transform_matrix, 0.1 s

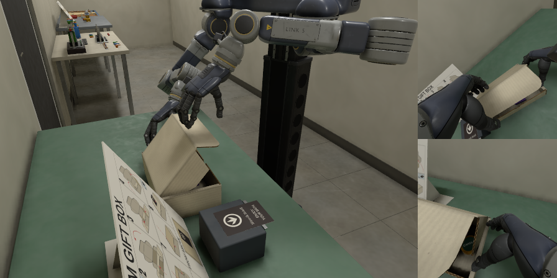R 485 -14 867, 18 45 -88, 91 -41 -2, 90, tips 18 -6 125, 23 99 126, 4 98 126, -13 102 122, -28 101 104. L 485 158 1013, -5 2 -100, -92 38 5, 75, tips 15 -2 125, 21 -92 126, 4 -92 125, -13 -93 122, -27 -91 109. Base. Camera 946 689 1328, -59 -65 -48, -73 68 -2
right matrix: 0.371 0.911 0.182 0.485 0.794 -0.413 0.447 -0.014 0.482 -0.021 -0.876 0.867; gripper: 0.090; thumb: 0.018 -0.006 0.125; index: 0.023 0.099 0.126; middle: 0.004 0.098 0.126; ring: -0.013 0.102 0.122; little: -0.028 0.101 0.104
left matrix: -0.380 -0.924 -0.046 0.485 -0.925 0.379 0.017 0.158 0.002 0.049 -0.999 1.013; gripper: 0.075; thumb: 0.015 -0.002 0.125; index: 0.021 -0.092 0.126; middle: 0.004 -0.092 0.125; ring: -0.013 -0.093 0.122; little: -0.027 -0.091 0.109
base: 0.000 0.000 0.000

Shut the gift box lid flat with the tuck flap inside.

right matrix: 0.373 0.910 0.181 0.485 0.800 -0.415 0.434 -0.012 0.470 -0.017 -0.883 0.858; gripper: 0.074; thumb: 0.015 0.004 0.127; index: 0.021 0.097 0.127; ring: -0.013 0.101 0.122
left matrix: -0.380 -0.907 -0.181 0.514 -0.925 0.372 0.080 0.145 -0.005 0.198 -0.980 0.991; index: 0.021 -0.091 0.126; middle: 0.004 -0.091 0.125; ring: -0.012 -0.092 0.121; little: -0.027 -0.094 0.108
